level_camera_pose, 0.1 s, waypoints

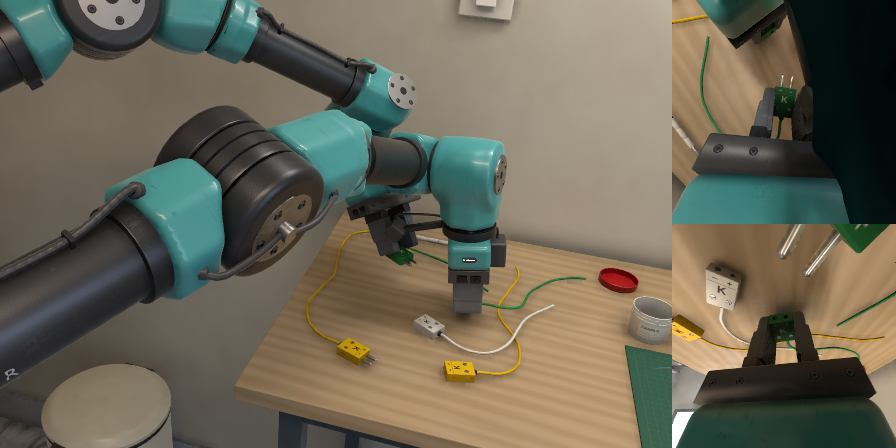R 215 505 771, 13 99 -2, 16 0 99, 25. L 117 460 832, 35 80 -48, -81 0 -59, 24. Camera 537, 3 46 89, 100 -6 0
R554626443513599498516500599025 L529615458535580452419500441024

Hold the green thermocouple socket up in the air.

R553627442513599497524500597012 L529615458536580452420500440012
